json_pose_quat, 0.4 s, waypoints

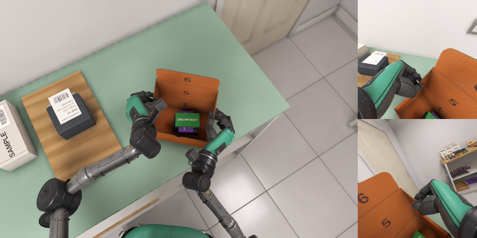R 580 -100 170, 92 24 -31, 32 -91 25, 0, tips 17 40 124, 19 55 127, 5 51 124, -12 48 120, -27 49 109. L 610 99 174, 61 -36 -71, -51 -86 0, 0, tips 18 -37 123, 23 -53 125, 5 -48 124, -12 -54 120, -27 -49 110. Base. Camera 256 0 962, 35 1 -94, 9 -100 2
{"right": {"position": [0.580, -0.100, 0.170], "rotation": [0.003, 0.781, 0.207, 0.589], "gripper": 0.000, "thumb": [0.017, 0.040, 0.124], "index": [0.019, 0.055, 0.127], "middle": [0.005, 0.051, 0.124], "ring": [-0.012, 0.048, 0.120], "little": [-0.027, 0.049, 0.109]}, "left": {"position": [0.610, 0.099, 0.174], "rotation": [0.099, 0.890, -0.244, 0.371], "gripper": 0.000, "thumb": [0.018, -0.037, 0.123], "index": [0.023, -0.053, 0.125], "middle": [0.005, -0.048, 0.124], "ring": [-0.012, -0.054, 0.120], "little": [-0.027, -0.049, 0.110]}, "base": [0.000, 0.000, 0.000]}

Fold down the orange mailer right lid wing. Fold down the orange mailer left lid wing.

{"right": {"position": [0.569, -0.084, 0.151], "rotation": [0.007, 0.784, 0.203, 0.587], "thumb": [0.015, 0.060, 0.115], "index": [0.019, 0.037, 0.120], "middle": [0.004, 0.047, 0.123]}, "left": {"position": [0.594, 0.087, 0.156], "rotation": [0.098, 0.893, -0.242, 0.368], "thumb": [0.015, -0.055, 0.117], "index": [0.020, -0.041, 0.120], "middle": [0.005, -0.047, 0.123], "ring": [-0.013, -0.054, 0.121], "little": [-0.028, -0.049, 0.110]}}
